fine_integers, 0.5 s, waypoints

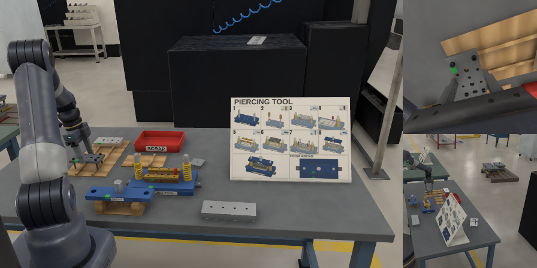R 495 140 67, -2 -18 -98, 100 1 -2, 60. Base. Camera -494 -471 650, 89 14 -43, 13 -99 -4
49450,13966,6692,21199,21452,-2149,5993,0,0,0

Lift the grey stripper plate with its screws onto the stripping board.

49512,14009,4018,21031,21447,-2096,4994,3,-10,0
